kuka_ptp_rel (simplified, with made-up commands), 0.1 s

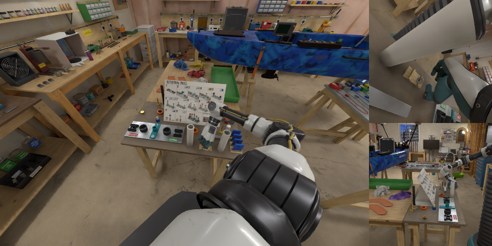R joints -9 65 93 106 -90 -137, 294 -425 910, 30 24 -92, -63 78 0, 16, tips 17 25 106, 17 69 108, 6 43 74, -10 40 66, -22 39 59. Torso joints 444. Base. Head -41 47. Camera 50 -59 1546, 51 -45 -73, -66 -75 0

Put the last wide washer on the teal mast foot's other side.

; hold
